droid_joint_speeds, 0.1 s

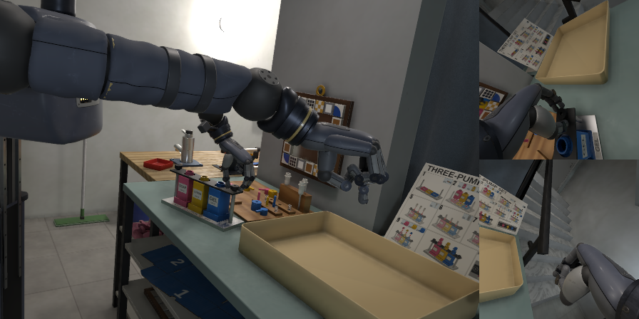R joints 95 62 -98 96 41 -40 61, 687 -330 296, 43 1 -90, 90 0 43, 0, tips 21 44 80, 18 47 124, 6 44 75, -10 40 66, -22 39 60. L joints 92 58 -115 124 40 -54 74, 484 198 130, -1 0 -100, -98 21 1, 24, tips 15 -27 124, 24 -67 125, 5 -66 125, -10 -43 56, -22 -42 51. Torso joints 786. Base. Camera 508 -893 456, -2 98 -22, 99 5 12

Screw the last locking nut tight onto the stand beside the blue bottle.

[0.01, 0.00, 0.01, 0.03, -0.02, -0.03, 0.02, 1.00, 0.000, 0.000, 0.000, 0.000, 0.000, 0.000, 0.000, 0.000, 0.000, 0.000, 0.000, 0.000, 0.000, 0.000, 0.000, -0.32, -0.53, 0.39, -0.03, 0.09, -1.62, 1.74, 0.72, 0.000, 0.000, 0.000, 0.000, 0.000, 0.000, 0.000, 0.000, 0.000, 0.001, 0.018, 0.027, -0.007, -0.003, 0.015, 0.000, 0.000, 0.000, 0.00]
